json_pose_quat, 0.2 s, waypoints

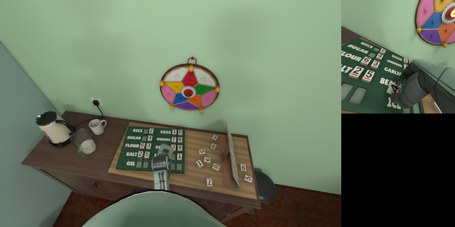R 515 -86 87, 8 11 -99, 83 -56 0, 13, tips 20 34 149, 21 78 150, 8 54 76, -13 52 67. Base. Head -16 49. Camera 105 -22 968, 63 -19 -75, -28 -96 0
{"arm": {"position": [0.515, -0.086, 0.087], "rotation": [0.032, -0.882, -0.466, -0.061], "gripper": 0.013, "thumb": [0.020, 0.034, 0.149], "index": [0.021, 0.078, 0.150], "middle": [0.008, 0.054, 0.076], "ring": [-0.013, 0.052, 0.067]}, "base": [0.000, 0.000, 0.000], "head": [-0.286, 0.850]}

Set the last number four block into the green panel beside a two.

{"arm": {"position": [0.518, -0.066, 0.087], "rotation": [0.026, -0.919, -0.388, -0.063], "gripper": 0.000, "thumb": [0.022, 0.046, 0.146], "index": [0.023, 0.065, 0.147]}, "base": [0.000, 0.000, 0.001]}
